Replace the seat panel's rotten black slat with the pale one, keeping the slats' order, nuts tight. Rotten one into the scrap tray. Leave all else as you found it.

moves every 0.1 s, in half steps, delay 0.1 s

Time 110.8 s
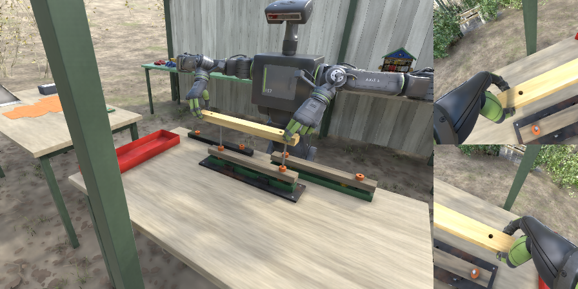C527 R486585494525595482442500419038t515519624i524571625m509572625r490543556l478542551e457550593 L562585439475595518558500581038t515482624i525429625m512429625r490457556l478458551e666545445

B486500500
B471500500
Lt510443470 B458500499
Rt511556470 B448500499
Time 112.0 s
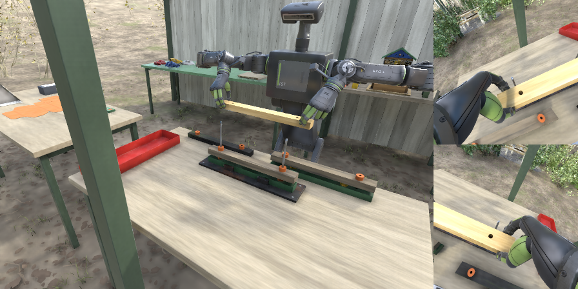C527 R509584527524595482441499419038t515519624i524571625m509572625r490543556l478542551e481550625 L585585472475595518559501581038t515482625i525429625m512429625r490457556l478458551e688545477

hold
hold
hold
hold
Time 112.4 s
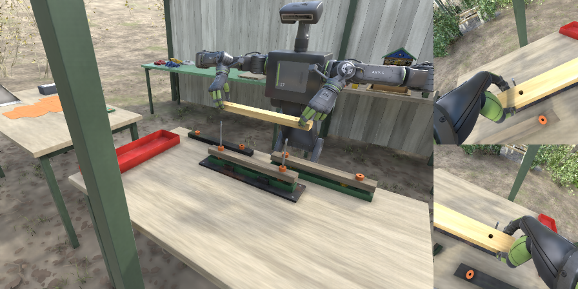C527 R509585526524595482441500419038t515519624i524572625m509572625r490543556l478542551e481549625 L585585471475595518559500581038t516482625i525429625m512429625r490457556l478458551e688545476

hold
Lt511443469i495530488m493530485
hold
R503498497 L499498501
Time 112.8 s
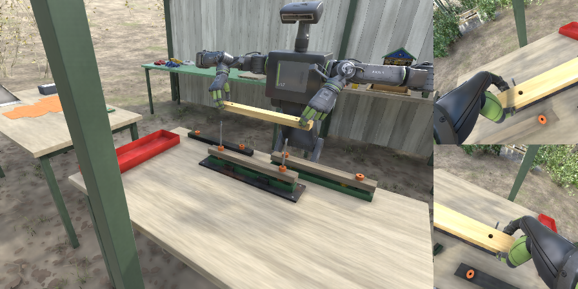C527 R509585526525595482442500419038t515519624i524572625m509572625r490543556l478542551e481549625 L584585471475595518559500580038t515482624i523429625m508429625r490457556l478458551e688545476

R497498491 L495498494t514443469i498530489m499530486
R485498478 L485498478
R473500459 L472500461
R465502445t512556470 L462502448
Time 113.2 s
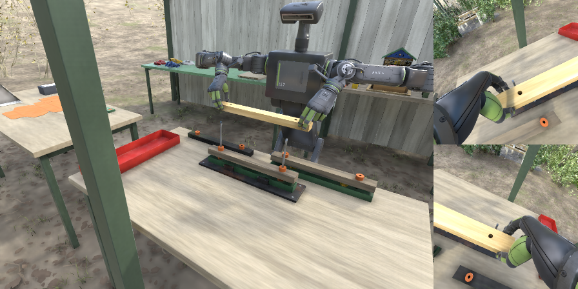C527 R507585523525595482442500419038t515519624i524572625m509572625r490543556l478542551e480550623 L582585468475595518560501580038t515482625i522429625m503429625r490457556l478458551e687545476

R461502438 L458502440
R465502445 L461502446
R476506459 L472504461
R485508475 L482508478
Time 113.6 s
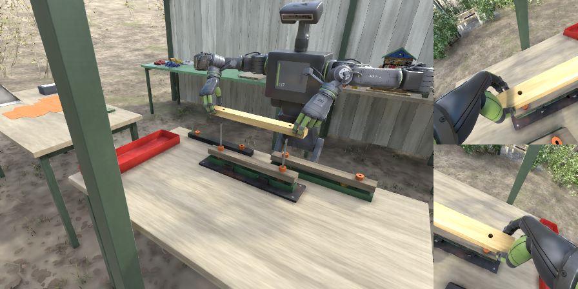C527 R498586511525595483442500419038t516519624i524572625m509572625r490543556l478542551e479550613 L574586456476595519560500580038t515482625i522429625m503429625r490457556l478458551e679545471

R495512488 L492512491
R500516497 L496514498
R501518499499502499500 L499516501t512443469m502529486e496496498
R501520499e500502497 L499518501e496496498
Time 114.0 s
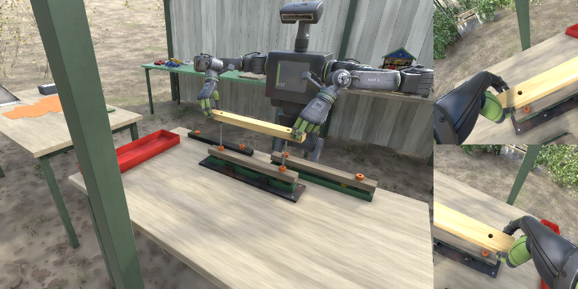C527 R496589508525595482442500419038t516519624i524572625m509572625r490543556l478542551e479552611 L572589453475595518560500580038t515482625i522429625m503429625r490457556l478458551e676546470

R503520500 L498516504e492506497
R504516499i497471490 L497516506
R506516500 L497516506
R506512500 L497512506501498501500
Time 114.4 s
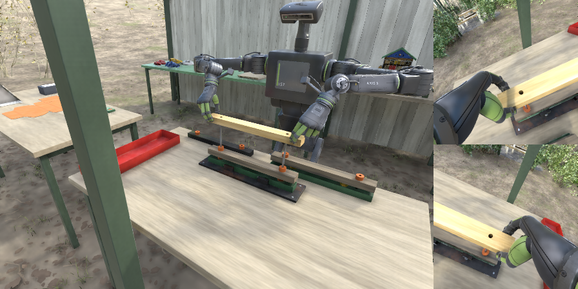C527 R496594508525595482442500419038t516519624i524572625m509572625r490543556l478542551e479553611 L572594453476595518559500580038t517482625i524429625m512429625r490457556l478458551e676547470

R504506499
hold
Lm493530485
hold
